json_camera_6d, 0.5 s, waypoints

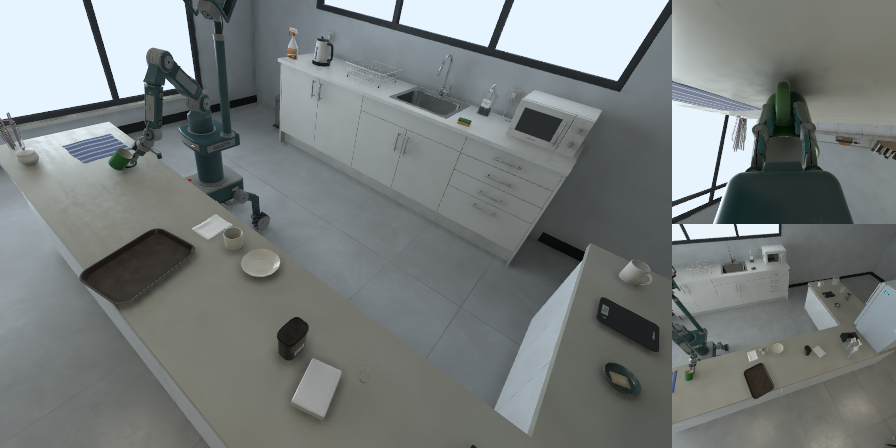R -1091 -342 1782, -72 61 33, 35 73 -59, 20. Base. Camera 1052, 12 -76 -64
{"arm": {"position": [-1.091, -0.342, 1.782], "rotation": [0.598, 0.311, 0.739, 0.348, 0.729, -0.589], "gripper": 0.020}, "base": [0.000, 0.000, 0.000]}

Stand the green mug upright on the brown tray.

{"arm": {"position": [-1.100, -0.351, 1.772], "rotation": [0.727, 0.192, 0.659, 0.370, 0.699, -0.612], "gripper": 0.000}, "base": [0.000, 0.000, 0.000]}
